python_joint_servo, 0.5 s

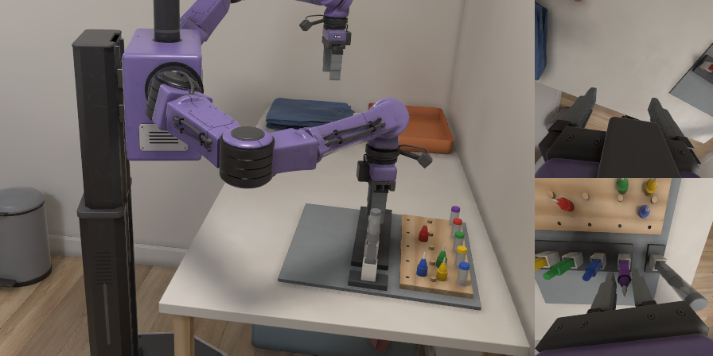R joints 75 68 106 104 47 114 2, 493 -338 930, 0 0 -100, -9 -100 0, 29. L joints 143 43 47 97 -22 -104 70, 501 241 1102, 0 0 -100, 0 -100 0, 94. Torso joints 734. Base. Camera 115 -1522 1506, 11 92 -38, 99 -11 4
right.servo_j([1.311, 1.187, 1.848, 1.811, 0.826, 1.997, 0.037])
right.gripper.move(0.029)
left.servo_j([2.497, 0.751, 0.826, 1.687, -0.385, -1.807, 1.228])
left.gripper.move(0.094)
torso.move(0.734)
base.move(0.000, 0.000, 0.000)

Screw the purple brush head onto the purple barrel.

right.servo_j([1.426, 1.199, 1.714, 1.815, 0.890, 1.936, -1.171])
left.servo_j([2.496, 0.751, 0.826, 1.686, -0.385, -1.807, 1.227])
